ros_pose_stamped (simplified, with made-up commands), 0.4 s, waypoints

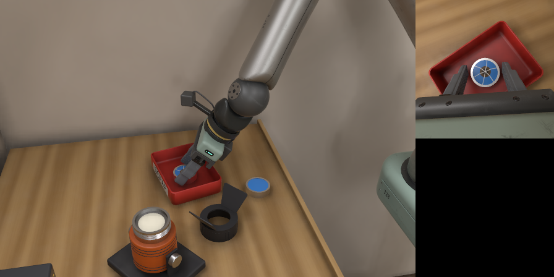R 537 -152 26, 55 -17 -82, -29 -96 0, 58. Camera 600 577 591, -13 -82 -56, -99 16 -1
pose: {position: {x: 0.5369, y: -0.1522, z: 0.0263}, orientation: {x: 0.943, y: -0.141, z: 0.298, w: 0.045}}
gripper: {position: 0.0582}

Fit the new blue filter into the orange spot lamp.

pose: {position: {x: 0.5214, y: -0.1447, z: 0.0592}, orientation: {x: 0.952, y: -0.099, z: 0.287, w: 0.036}}
